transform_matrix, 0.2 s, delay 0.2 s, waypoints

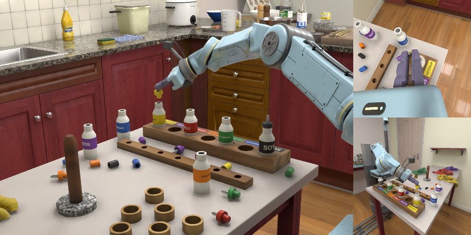R 830 -254 169, 76 40 -51, 50 -86 8, 6. Camera -103 737 506, 63 -71 -31, -76 -65 -3
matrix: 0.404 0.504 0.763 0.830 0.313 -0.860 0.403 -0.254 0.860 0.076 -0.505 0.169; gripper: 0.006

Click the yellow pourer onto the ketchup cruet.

matrix: 0.378 0.493 0.784 0.838 0.227 -0.870 0.438 -0.263 0.898 0.012 -0.441 0.160; gripper: 0.000
